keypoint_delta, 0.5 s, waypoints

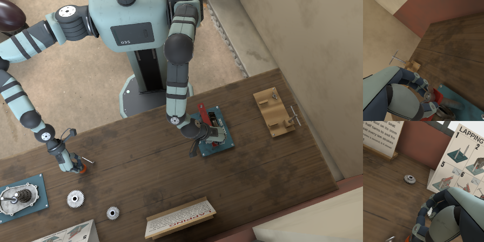R -431 1223 213, 37 93 5, 10 1 -99, 0, tips 14 33 90, 17 42 91, 6 37 57, -8 35 51. L 106 1190 297, 0 100 1, -100 0 -7, 19, tips 13 -24 104, 20 -54 106, 5 -56 105, -8 -33 56. Base. Camera 1335, -2 95 31, 100 2 0

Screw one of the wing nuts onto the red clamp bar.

R500499501t501503499i500498499m500500500r500500500 L502500502520500529479501470t500499500i500502499m500508501r500500499 B500500500
